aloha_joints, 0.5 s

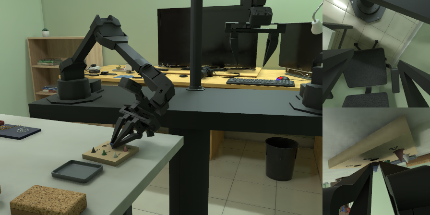R joints 57 54 65 -57 80 119, 482 -127 28, 63 -54 -55, 65 76 0, 11. L joints 46 1 97 3 83 49, 300 205 215, -5 -3 -100, -6 100 -3, 66. Camera 1140 148 300, -94 -22 -25, -22 97 -2
[0.800, 0.011, 1.697, 0.061, 1.450, 0.849, 1.00, 0.998, 0.948, 1.134, -0.998, 1.400, 2.072, 0.16]

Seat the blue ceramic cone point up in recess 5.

[0.800, 0.011, 1.697, 0.061, 1.450, 0.849, 1.00, 0.999, 0.950, 1.135, -1.000, 1.394, 2.079, 0.15]
